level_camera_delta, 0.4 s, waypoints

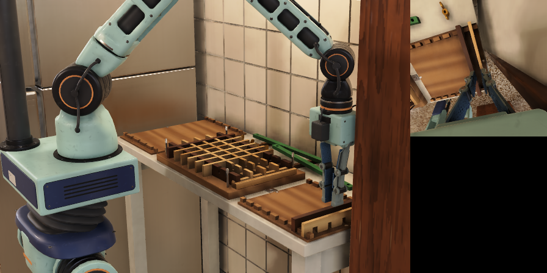R 253 521 1272, 0 100 1, 54 1 -84, 16. Base. Camera 590, -1 29 96, 100 3 0

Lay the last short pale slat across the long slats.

R505506493500500499500 B500500500
